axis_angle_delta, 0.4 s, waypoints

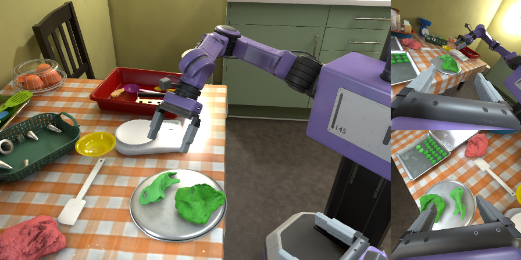R 557 -306 158, 62 18 -76, 28 -96 0, 94. L 564 115 190, -2 -99 -13, -98 0 18, 94. Camera 969 287 712, -53 -62 -58, -76 64 1

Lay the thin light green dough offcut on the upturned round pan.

right position: -0.3 -0.1 0.8; rotation: -0.13 0.99 -0.02 0.3; gripper: 9.4
left position: 0.0 0.0 0.0; rotation: 0.18 0.49 0.85 0.1
